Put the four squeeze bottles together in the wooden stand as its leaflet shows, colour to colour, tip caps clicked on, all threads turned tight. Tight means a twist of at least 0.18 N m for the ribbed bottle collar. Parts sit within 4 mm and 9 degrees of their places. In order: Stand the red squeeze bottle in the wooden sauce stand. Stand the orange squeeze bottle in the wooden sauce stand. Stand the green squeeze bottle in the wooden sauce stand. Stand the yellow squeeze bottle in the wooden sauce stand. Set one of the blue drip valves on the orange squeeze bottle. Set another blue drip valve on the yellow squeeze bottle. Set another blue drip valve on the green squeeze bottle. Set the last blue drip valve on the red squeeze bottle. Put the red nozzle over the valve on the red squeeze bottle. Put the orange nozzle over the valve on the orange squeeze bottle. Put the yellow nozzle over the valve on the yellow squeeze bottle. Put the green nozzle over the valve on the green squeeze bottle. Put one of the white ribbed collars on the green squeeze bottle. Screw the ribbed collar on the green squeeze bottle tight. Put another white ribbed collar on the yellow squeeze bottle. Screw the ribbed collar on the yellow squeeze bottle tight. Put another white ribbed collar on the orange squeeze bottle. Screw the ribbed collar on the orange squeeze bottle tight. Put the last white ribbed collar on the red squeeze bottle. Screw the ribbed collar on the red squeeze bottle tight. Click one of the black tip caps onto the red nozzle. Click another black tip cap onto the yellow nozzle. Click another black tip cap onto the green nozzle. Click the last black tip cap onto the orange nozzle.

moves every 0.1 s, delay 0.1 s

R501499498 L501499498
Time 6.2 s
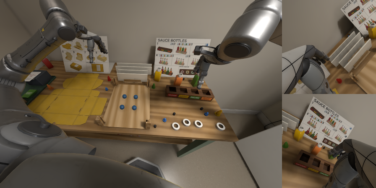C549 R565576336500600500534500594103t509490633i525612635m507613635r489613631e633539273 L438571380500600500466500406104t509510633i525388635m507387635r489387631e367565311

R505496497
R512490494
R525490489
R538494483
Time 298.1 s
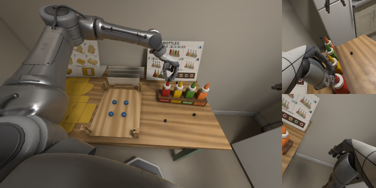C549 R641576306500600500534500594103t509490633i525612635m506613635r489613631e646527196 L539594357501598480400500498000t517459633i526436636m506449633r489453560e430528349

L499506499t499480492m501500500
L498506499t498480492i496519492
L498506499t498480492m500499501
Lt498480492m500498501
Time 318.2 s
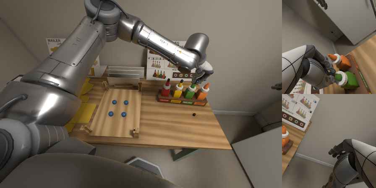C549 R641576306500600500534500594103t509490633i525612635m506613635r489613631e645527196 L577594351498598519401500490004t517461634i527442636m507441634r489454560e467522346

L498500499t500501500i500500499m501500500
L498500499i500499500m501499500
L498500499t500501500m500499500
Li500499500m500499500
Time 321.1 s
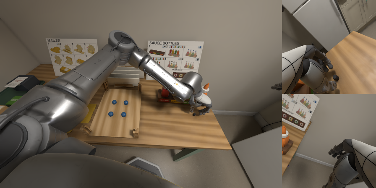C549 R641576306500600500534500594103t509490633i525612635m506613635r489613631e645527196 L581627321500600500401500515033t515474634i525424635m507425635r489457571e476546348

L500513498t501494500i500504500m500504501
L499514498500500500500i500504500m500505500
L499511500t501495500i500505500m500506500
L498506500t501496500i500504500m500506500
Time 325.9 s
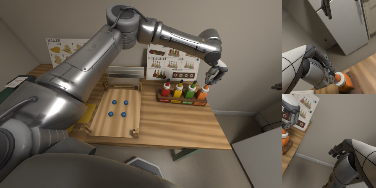C549 R641576306500600500534500594103t509490633i525612635m506613635r489613631e645527196 L595593349500600500400500498004t517460634i526437635m506443635r489453560e482527343

L499501499t500479491i497515494m500505497
Lt500479492
L498502499t500481493m500503499
L498503499t500479492i496516494m500504499
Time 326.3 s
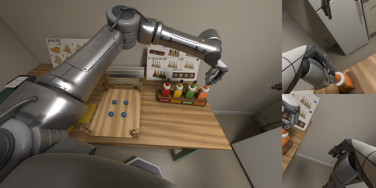C549 R641576306500600500534500594103t509490633i525612635m506613635r489613631e645527196 L595593349500600500400500498003t517459633i527437635m506443634r489453560e482527343

L498504499t500479492
L499505499t500479491
L499506499t500479491i496516493
L499506499t500479491
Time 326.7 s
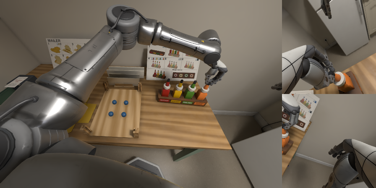C549 R641576306500600500534500594103t509490633i525612635m506613635r489613631e645527196 L595594349500600500400500498002t517459633i527437635m506444634r489453560e482528343

Lt500479491
Lt500479492m500503499
Lt500479492
Lt500479492i496516494m500502499
L498504498500500501500t500484494i497512495
L498502499t500494499i499504499m500501500e504499498
L499499499t500501500i500499500m500499500
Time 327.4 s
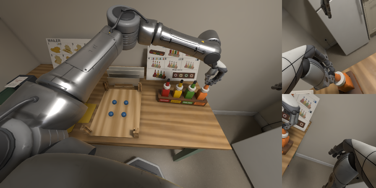C549 R641576306500600500534500594103t509490633i525612635m506613635r489613631e645527196 L595594349500600500400500498003t517460633i527437635m506444634r489453560e483527343

hold
L498500498m500499500
Lt500500499i500500499m500498500
Lt500502500i500497500m500496501
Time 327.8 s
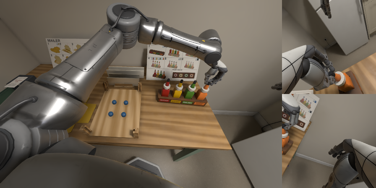C549 R641576306500600500534500594103t509490633i525612635m506613635r489613631e645527196 L595594349499600500400499498006t517462634i527435635m506443634r489453560e482527342

Lt499507500i500493500m500489501r500501503
Lt498511500i500488500m500482500r500503506
Lt498512500i499488500m500481500r500503507
Lt498512500i499489500m500486500r500502507
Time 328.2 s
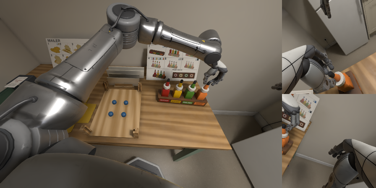C549 R641576305500600500534500594103t509490633i525612635m506613635r489613631e645527196 L595594348499600500400499498031t515472633i527424635m506426634r489456566e482527342

L498493499t498511501i499490501m500490501
L498480499t498511501i499490501m500492501r500500503
L494470500500498500500t499509500i499492500m500493500
L483469502500496500500t499505500i500497500m500495500r500500501
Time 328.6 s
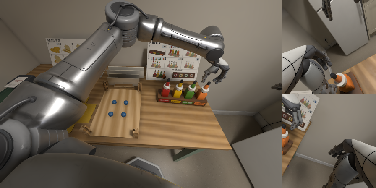C549 R641576305500600500534500594103t509490633i525612635m506613635r489613631e645527196 L594587349499600500400499497056t513485634i526411636m506414635r489457571e481524342

L470475505500494500500e473478502
L455485508500493500500i500501500
L446493510500492500500
L442497510500490500500
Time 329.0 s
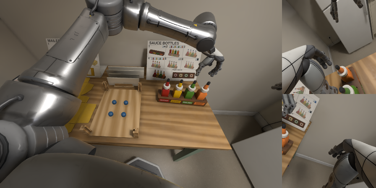C549 R641576306500600500534500594103t509490633i525612635m506613635r489613631e645527196 L578580352500600500401500488060t512487634i526411636m506411635r489457571e465515344

L441497510500489500500e449488502
L442497510499489501500e450487498
L442497510499489501500
L441497510499488501500
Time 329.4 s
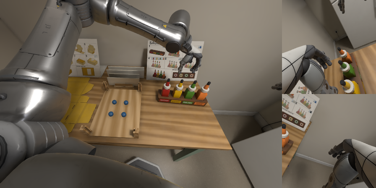C549 R641576305500600500534500594103t509490633i525612635m506613635r489613631e645527196 L554579357500600500404501472060t512487634i526411636m506411635r489457571e442510344

L441498510500487501500
L441498511500487501500e451497490
L442497511499487501500e453498487
L442497510499487501500e453499484
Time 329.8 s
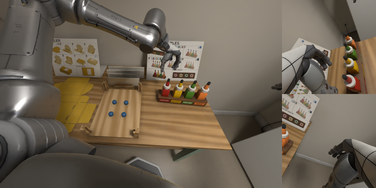C549 R641576305500600500534500594103t509490633i525612635m506613635r489613631e645527196 L528578362500600500412500452060t512487634i526411636m506411635r489457571e421509340

L442497510500487501500e454501482
L441497511500487501500e454502480
L441497511500486501500e456503478
L441498511499486501500e458504476
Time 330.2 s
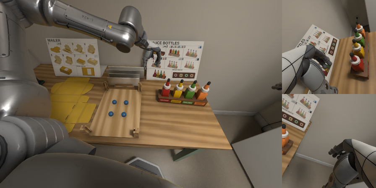C549 R642576306500600500534500594103t509490633i525612635m506613635r489613631e646527196 L504577366500600500423500436060t512487634i526411636m506411635r489457571e401510331

L442497511500487501500e460505474
L442497511500487501500e462506473
L442497511500487501500e464507472
L441498510499488501500e465508470
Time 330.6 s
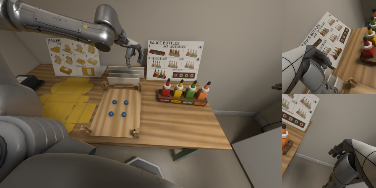C549 R642576306500600500534500594103t509490633i525612635m506613635r489613631e646527196 L484576371500600500434500425060t512487634i526411636m506411635r489457571e384513319

L441498510500489501500e469509470
L441497511500489501500
L442497511500489501500
L442497511500490500500
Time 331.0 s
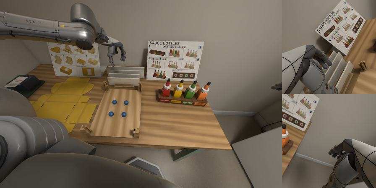C549 R642576306500600500534500594103t509490633i525612635m506613635r489613631e646527196 L460575376500600500447500415060t512487634i526411636m506411635r489457571e371517306

L445498510500491500500
L450499509500492501500
L458502507500494501500
L470505505
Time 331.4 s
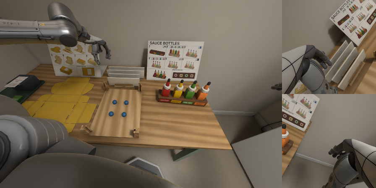C549 R642576306500600500534500594103t509490633i525612635m506613635r489613631e646527196 L439575380501600500457500410060t512487634i526411636m506411635r489457571e363521295

L482506503500499501500
L492503501
hold
hold
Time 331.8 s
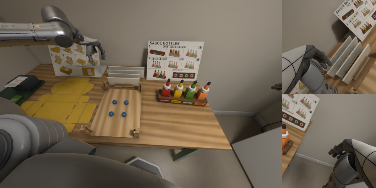C549 R642576306500600500534500594103t509490633i525612635m506613635r489613631e646527196 L434577381500600500458500409060t512487634i526411636m506411635r489457571e362522293

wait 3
L500500498
hold
hold
L500499499
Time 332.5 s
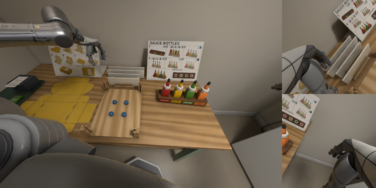C549 R642576306500600500534500594103t509490633i525612635m506613635r489613631e646527196 L434577381500600500458500409060t512487634i526411636m506411635r489457571e362522293

hold
hold
hold
hold
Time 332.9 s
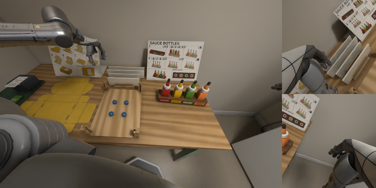C549 R642576306500600500534500594103t509490633i525612635m506613635r489613631e646527196 L435577381500600500458500409060t512487634i526411636m506411635r489457571e362522293

hold
hold
hold
hold
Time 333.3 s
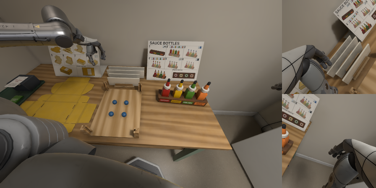C549 R642576306500600500534500594103t509490633i525612635m506613635r489613631e646527196 L435577381500600500458500409060t512487634i526411636m506411635r489457571e362522293

done
